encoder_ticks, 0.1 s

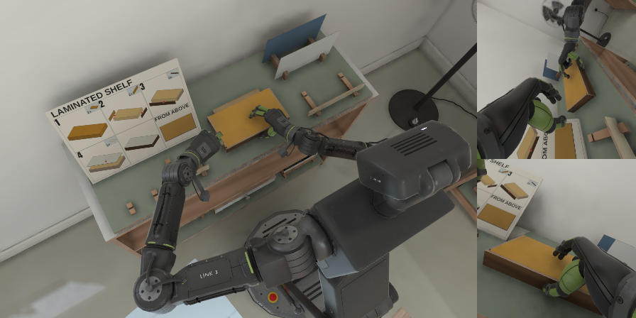R joints 17 21 -53 111 -25 -51 73, 483 1 61, 49 34 -80, 85 0 52, 63, tips 16 3 124, 24 82 126, 6 82 125, -10 40 66, -22 39 59. L joints 47 75 -57 116 108 -32 -71, 454 217 168, 51 -18 -84, -9 96 -26, 34, tips 15 -22 124, 23 -71 126, 6 -72 125, -10 -40 66, -21 -39 59. Torso joints 437. Base. Camera 24 417 1222, 30 -23 -93, -50 -86 5
2239,2291,1447,3312,1758,1463,2878,63,16,3,124,24,82,126,6,82,125,-10,40,66,-22,39,59,2580,2905,1395,3373,3281,1683,1237,34,15,-22,124,23,-71,126,6,-72,125,-10,-40,66,-21,-39,59,437,0,0,2048

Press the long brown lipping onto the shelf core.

2240,2288,1449,3302,1749,1470,2882,48,15,18,124,24,81,125,6,82,125,-10,40,65,-22,39,58,2580,2904,1396,3371,3282,1682,1236,34,15,-22,124,23,-71,126,6,-72,125,-10,-40,66,-21,-39,59,437,0,0,2048
